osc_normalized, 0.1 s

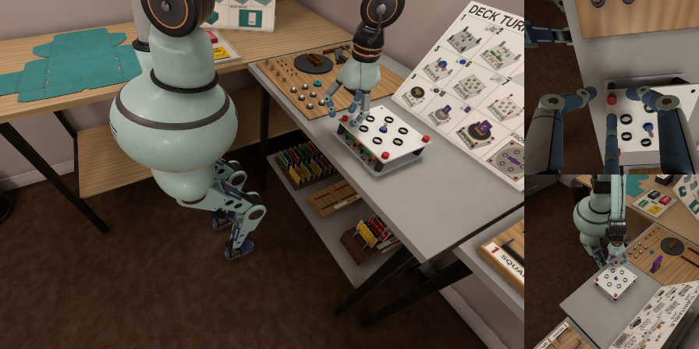R 290 -240 877, 0 0 -100, 81 -58 0, 48, tips 0 -33 146, 27 17 146, -28 16 147. Base. Camera -155 -623 1278, 30 57 -77, 89 -45 2

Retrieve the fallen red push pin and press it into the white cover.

[-0.047, -0.011, 0.063, 0.004, -0.001, -0.085, 0.32, 0.000, 0.000, 0.000, 0.000, 0.000, 0.000, -0.002, 0.000, -0.009, 0.000, 0.000, 0.000]
